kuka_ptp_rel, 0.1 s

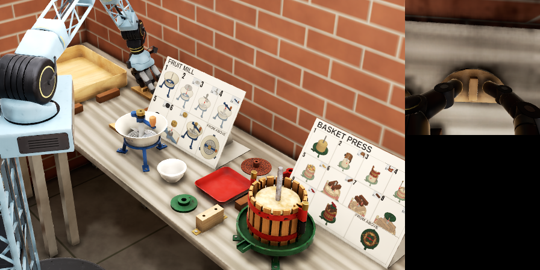R joints -65 67 -1 71 -10 34 132, 456 755 38, 16 7 -99, 51 -86 2, 31, tips 0 -28 175, 30 124 157, 0 27 179, -30 125 157. Torso joints 595. Base. Camera 278 -1556 1218, 16 83 -53, 98 -18 0

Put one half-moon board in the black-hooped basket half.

PTP_REL {A1 -0.04, A2 -0.05, A3 -0.02, A4 0.10, A5 0.00, A6 -0.07, A7 0.04}
GRIP(31.8)
SET_middle({middle_x 0.0, middle_y 0.1, middle_z -1.1})
